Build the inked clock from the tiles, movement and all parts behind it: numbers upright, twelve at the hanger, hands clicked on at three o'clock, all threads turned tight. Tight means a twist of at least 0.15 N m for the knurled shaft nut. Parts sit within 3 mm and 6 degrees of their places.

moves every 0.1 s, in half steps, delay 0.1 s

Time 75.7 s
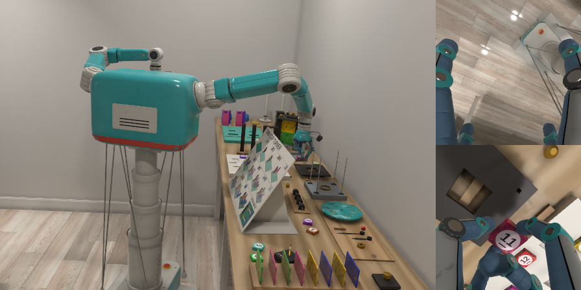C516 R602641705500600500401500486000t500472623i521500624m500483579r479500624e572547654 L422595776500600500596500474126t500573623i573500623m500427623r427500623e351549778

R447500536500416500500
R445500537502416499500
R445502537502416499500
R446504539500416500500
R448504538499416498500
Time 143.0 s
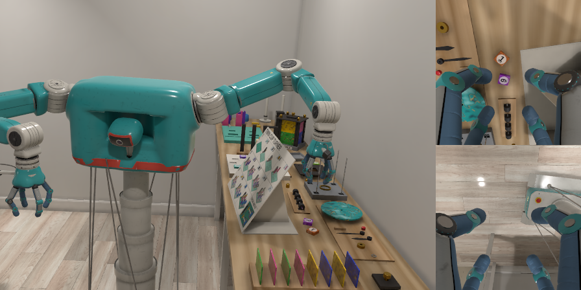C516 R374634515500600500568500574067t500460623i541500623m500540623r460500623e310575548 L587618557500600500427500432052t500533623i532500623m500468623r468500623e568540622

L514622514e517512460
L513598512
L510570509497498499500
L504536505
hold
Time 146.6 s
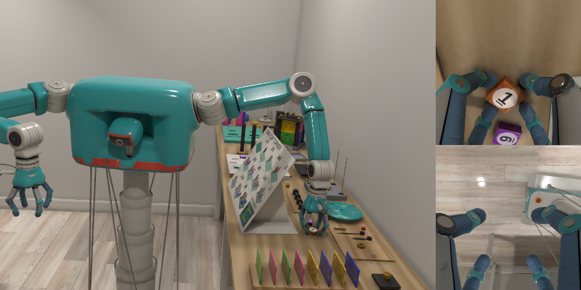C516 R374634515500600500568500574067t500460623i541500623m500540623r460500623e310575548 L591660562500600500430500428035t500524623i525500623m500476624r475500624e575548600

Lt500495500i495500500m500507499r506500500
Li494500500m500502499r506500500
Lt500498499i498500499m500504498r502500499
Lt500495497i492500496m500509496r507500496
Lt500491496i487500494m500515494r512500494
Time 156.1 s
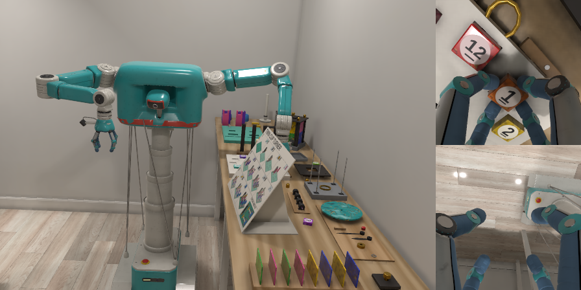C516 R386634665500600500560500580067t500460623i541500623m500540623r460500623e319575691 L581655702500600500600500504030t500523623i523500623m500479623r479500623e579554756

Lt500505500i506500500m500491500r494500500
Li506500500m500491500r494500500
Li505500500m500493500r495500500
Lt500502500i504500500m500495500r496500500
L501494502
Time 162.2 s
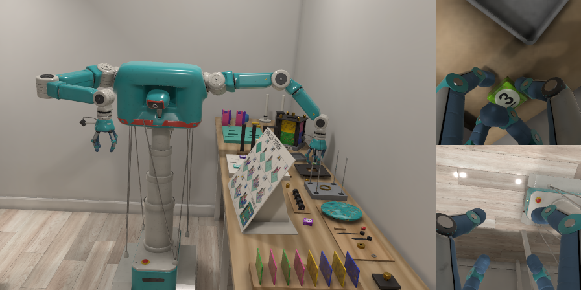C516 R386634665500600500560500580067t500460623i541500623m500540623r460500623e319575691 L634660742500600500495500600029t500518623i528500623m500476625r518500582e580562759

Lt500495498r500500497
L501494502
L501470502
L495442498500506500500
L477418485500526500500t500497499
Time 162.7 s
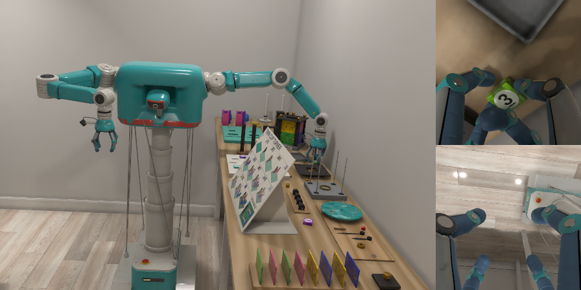C516 R386634665500600500560500580067t500460623i541500623m500540623r460500623e319575691 L634654742500600500496500600029t500517623i528500623m500475625r518500580e580557761

L458416473500546500500
L441440462500566500500
L430470455498578501500
L427488452498582501500
L427492452498584501500
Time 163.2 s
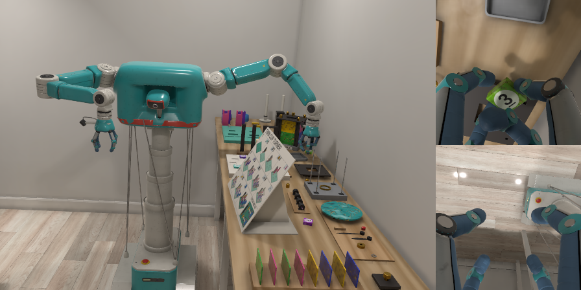C516 R386634665500600500560500580067t500460623i541500623m500540623r460500623e319575691 L620641732500600500547500588029t500517623i528500623m500475625r518500579e576545769

L426492455500584500500
L426492455500584500500
L427492452499582503500
L427494452499582503500
L425494453500582500500
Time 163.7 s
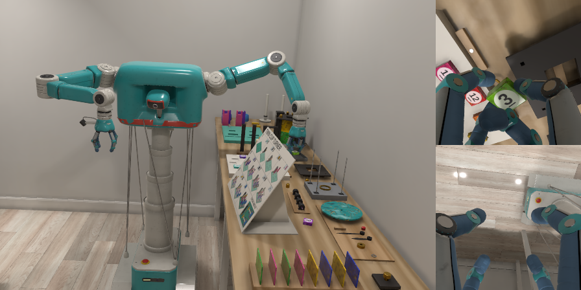C516 R386634665500600500560500580067t500460623i541500623m500540623r460500623e319575691 L600640719500600500596500529029t500517623i528500623m500475625r518500579e575542770

L426494455500582500500
L426494455498584501500
L426494455498584501500
L426494455500582500500
L426494455500582500500
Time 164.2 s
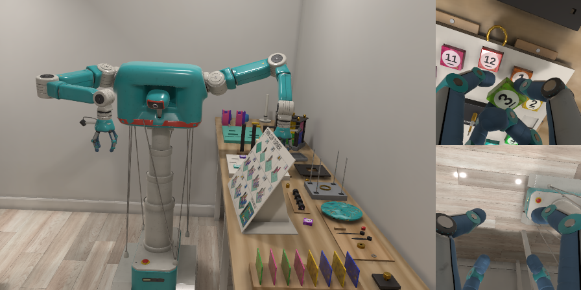C516 R386634665500600500560500580067t500460623i541500623m500540623r460500623e319575691 L580639707500600500588500452029t500517623i528500623m500475625r518500579e576544766

L427494452498582501500
L427498452498582501500
L428512454500582500500e506534447
L431522457500578500500
L447524466500560500500
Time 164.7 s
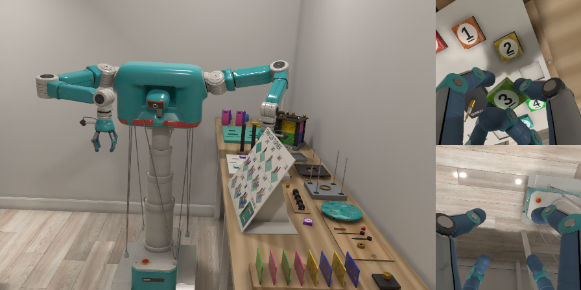C516 R386634665500600500560500580067t500460623i541500623m500540623r460500623e319575691 L559642692500600500523500403029t500517623i528500623m500475625r518500579e578554752

L465524481500540500500
L483514494498520501500
hold
hold
L500496500
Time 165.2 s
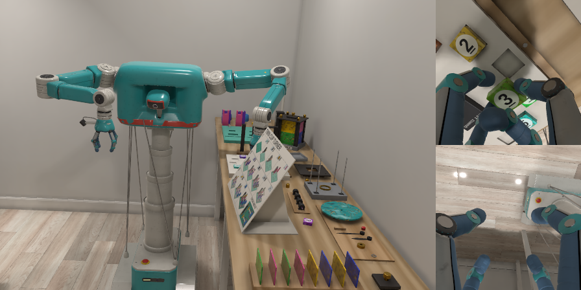C516 R386634665500600500560500580067t500460623i541500623m500540623r460500623e319575691 L554645690500600500504500400029t500517623i528500623m500475625r518500579e578557748

L501500497
L509514490
L518528485502500499500
L515536484
L510538488
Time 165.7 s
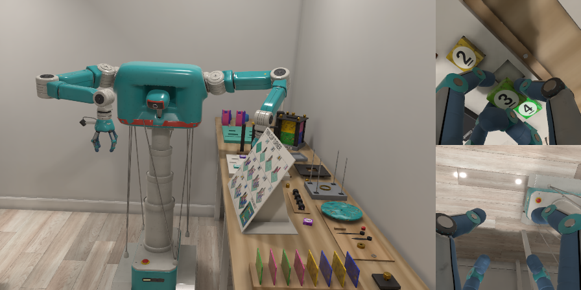C516 R386634665500600500560500580067t500460623i541500623m500540623r460500623e319575691 L557650687500600501505501400029t500517623i528500623m500475625r518500579e578560746

L505528496
L503516501
L501506502
Lt500501500
Lt500502500
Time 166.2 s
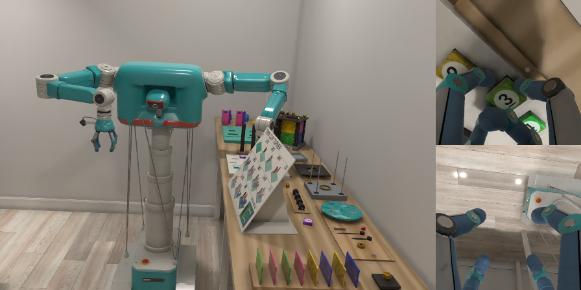C516 R386634665500600500560500580067t500460623i541500623m500540623r460500623e319575691 L558655686500600501505501400029t500518623i528500623m500476625r518500579e578563743

hold
L500502500t500499500
Lt500497499
L500502500t500495499
L500498500t500493498
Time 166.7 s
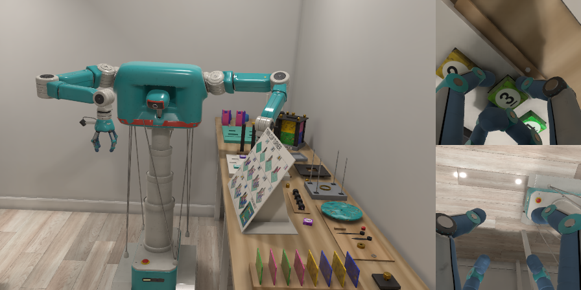C516 R386634665500600500560500580067t500460623i541500623m500540623r460500623e319575691 L558655686500600501505501400029t500520623i528500623m500477624r518500579e578564743

L500494500t500492498
L499494503
Lt500493497
L499500503t500496497
L501504502t500498497
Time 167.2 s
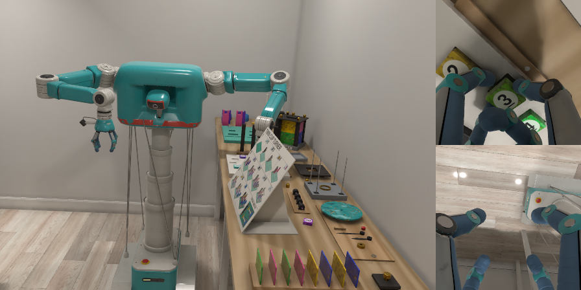C516 R386634665500600500560500580067t500460623i541500623m500540623r460500623e319575691 L557655686500600501505501400028t500516623i528500623m500474626r518500579e578563743

L501504502t500500498
Lt500502499
Lt500502502
hold
Lt500499502
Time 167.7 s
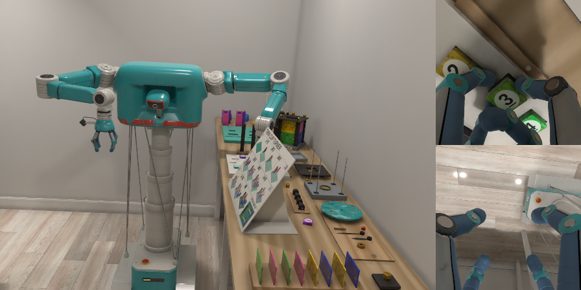C516 R386634665500600500560500580067t500460623i541500623m500540623r460500623e319575691 L557655686500600501505501400030t500519623i528500623m500476625r518500579e578563743

Lt500497501
Lt500496500
Lt500495498
Lt500495497
L500498500t500498497
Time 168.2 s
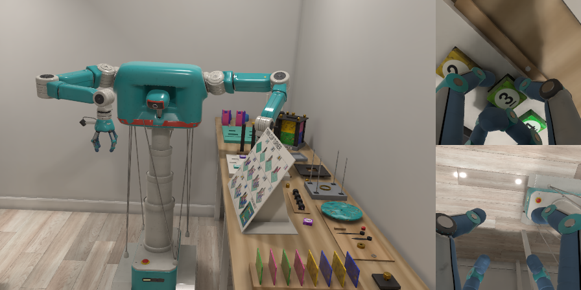C516 R386634665500600500560500580067t500460623i541500623m500540623r460500623e319575691 L557655686500600501505501400029t500518624i528500623m500476625r518500579e578563743

L500494500t500500498
hold
L501496497500502500500t500500498
L499500498t500498498
L500504500t500496498
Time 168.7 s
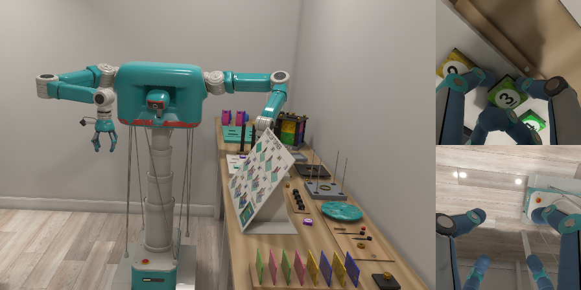C516 R386634665500600500560500580067t500460623i541500623m500540623r460500623e319575691 L557655686500600501504501400029t500520622i528500623m500477625r518500579e578564743

Lt500494500m500504500
Lt500496501
Lt500496502
Lt500495500m500504499
hold
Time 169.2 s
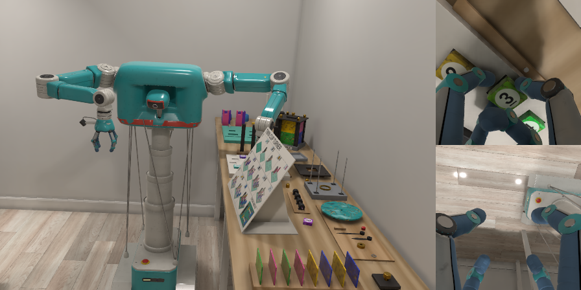C516 R386634665500600500560500580067t500460623i541500623m500540623r460500623e319575691 L558655686500600501504501400028t500518625i528500623m500477626r518500579e578564743

Lt500495498
Lt500498497
Lt500505499m500495500r499500505
Lt500505499r498500506
Lt500505499r498500506
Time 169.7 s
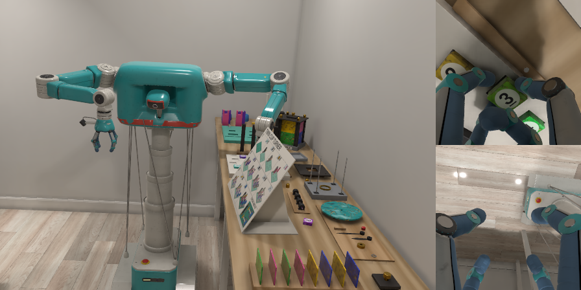C516 R386634665500600500560500580067t500460623i541500623m500540623r460500623e319575691 L558655686500600501504501400031t500520624i528500623m500476625r517500581e578564743

Lt500507500m500494501r497500506
Lt500506501m500492502r497500506
Lm500492502r497500506
Lm500492502r498500505
Lm500492502r499500504
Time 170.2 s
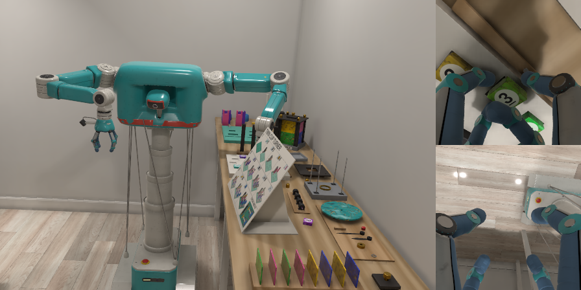C516 R386634665500600500560500580067t500460623i541500623m500540623r460500623e319575691 L558655685500600501504501400041t500528624i528500623m500473625r514500590e578564743

Lm500492501r499500503
Lm500492501r499500503
Lm500492501r499500503
Lm500492501
Lt500499500m500494501r500500502
Lt500492499m500496501r500500502
Lt500493500m500498501r500500502
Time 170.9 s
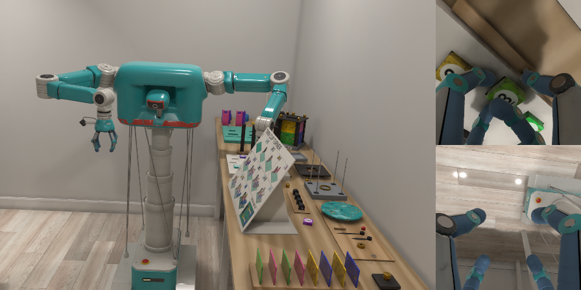C516 R386634665500600500560500580067t500460623i541500623m500540623r460500623e319575691 L558655685500600501504501400044t500527624i528500623m500469625r512500596e578564743

Lt500493500m500500501r500500502
Lt500493499m500502501r500500502
Lt500494499m500503501r500500503
Lt500495499m500504501r499500503
Lm500502501r499500503
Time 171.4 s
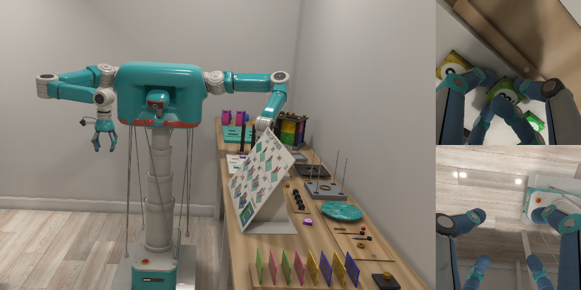C516 R386634665500600500560500580067t500460623i541500623m500540623r460500623e319575691 L558655686500600501504501400033t500517623i528500623m500470626r512500599e578564743

Lt500498500m500501501r499500503
Lt500497499m500500501
Lt500496499m500499500r499500503
Lm500498499r499500503
Lm500497499
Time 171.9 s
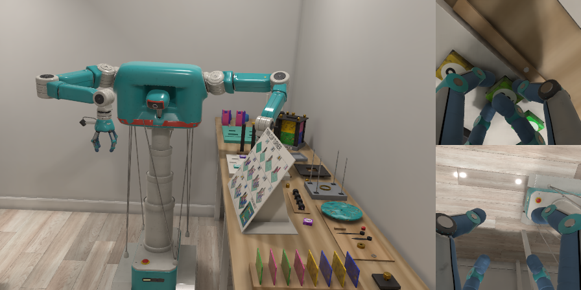C516 R386634665500600500560500580067t500460623i541500623m500540623r460500623e319575691 L558655685500600501504501400031t500514623i528500623m500470626r511500604e578564743

Lm500497499r499500503
Lt500498499
L500502504t500504498m500499500r499500502
Lt500505499m500501501
Lt500505499m500503501
